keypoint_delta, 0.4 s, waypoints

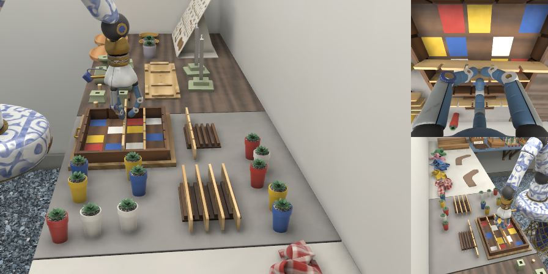R -223 551 1275, 4 100 1, 40 -3 92, 11, tips 0 -12 146, 10 5 146, -15 9 146. Base. Camera 639, 1 44 90, 100 -2 0

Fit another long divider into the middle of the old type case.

R507511503495500486507499512t500490500i508505501m496502501 B500500500
